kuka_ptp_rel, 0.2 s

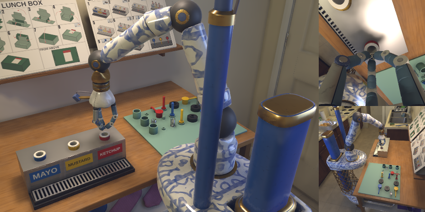R joints -11 20 31 110 -12 53 108, 394 250 168, 0 1 -100, 50 -87 -1, 10, tips 0 -13 147, 11 7 146, -11 6 147. Torso joints 578. Base. Camera -550 630 790, 73 -49 -47, -54 -84 2

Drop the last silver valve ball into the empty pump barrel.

PTP_REL {A1 -0.55, A2 1.03, A3 -0.52, A4 1.08, A5 -0.77, A6 -2.01, A7 0.72}
GRIP(0.0)
